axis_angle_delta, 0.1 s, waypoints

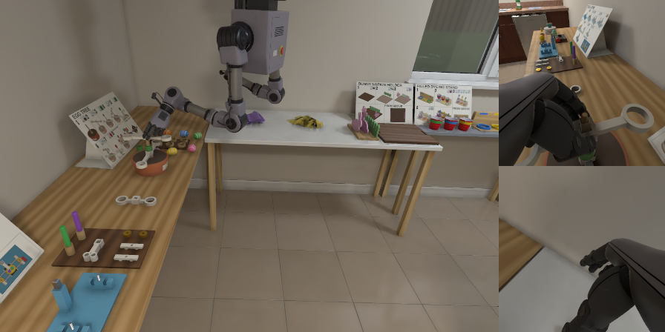R 358 -406 207, 11 -4 -99, 39 -92 8, 96, tips 15 -12 123, 26 105 124, 5 106 125, -16 106 122, -40 102 103. L 381 405 183, 49 21 -84, 41 -91 1, 23, tips 15 -26 125, 22 -64 126, 5 -64 125, -12 -42 56, -28 -40 52. Base. Camera -533 1385 733, 33 -81 -48, -92 -40 4

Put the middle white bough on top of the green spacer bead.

right position: 0.0 0.0 0.0
left position: 0.0 0.0 -2.1; rotation: 0.47 0.45 -0.76 1.2; gripper: 0.9; thumb: 0.2 -2.1 -0.6; index: -0.1 1.1 -0.3; middle: 0.0 0.9 -0.3; ring: 0.0 0.1 0.1; little: 0.0 0.1 0.1
base: 0.0 0.0 0.0
